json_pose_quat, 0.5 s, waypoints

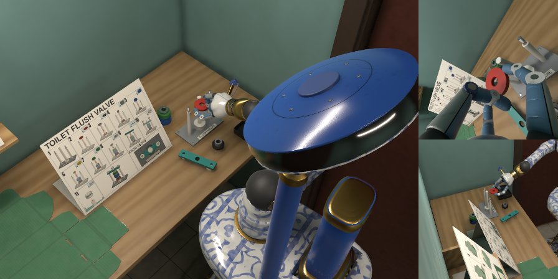R 487 -267 201, 90 -6 -43, -43 2 -90, 52, tips 0 28 102, 33 18 147, -32 18 147. Base. Camera -244 680 1472, 37 -50 -78, -80 -59 0
{"arm": {"position": [0.487, -0.267, 0.201], "rotation": [0.363, -0.581, 0.616, -0.390], "gripper": 0.052, "thumb": [0.000, 0.028, 0.102], "index": [0.033, 0.018, 0.147], "middle": [-0.032, 0.018, 0.147]}, "base": [0.000, 0.000, 0.000]}

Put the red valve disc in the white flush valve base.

{"arm": {"position": [0.522, -0.299, 0.204], "rotation": [0.352, -0.566, 0.629, -0.400], "gripper": 0.037, "thumb": [0.000, 0.029, 0.102], "index": [0.019, 0.017, 0.144], "middle": [-0.018, 0.017, 0.144]}}
